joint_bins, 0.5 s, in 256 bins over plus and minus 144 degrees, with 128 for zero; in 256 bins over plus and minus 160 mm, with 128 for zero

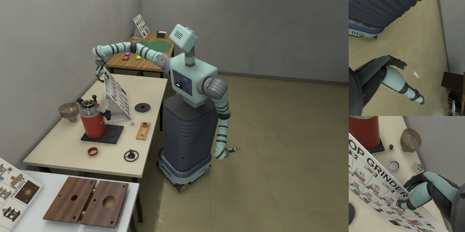R joints 58 96 -40 91 129 -107 69, 461 -473 969, -47 19 -86, 80 -32 -50, 34, tips 12 16 104, 18 63 105, 3 62 105. L joints -26 -2 23 84 29 -132 -25, -130 396 583, -89 44 7, 31 49 82, 81, tips 13 10 103, 18 -89 104, 3 -90 105. Torso joints 185. Base. Camera 882 800 1633, -52 -59 -62, -77 63 5

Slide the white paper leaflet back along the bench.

128 128 128 128 128 128 128 61 128 132 128 128 124 128 128 122 128 128 128 128 128 128 128 128 255 128 128 128 128 128 128 128 128 128 128 128 128 128
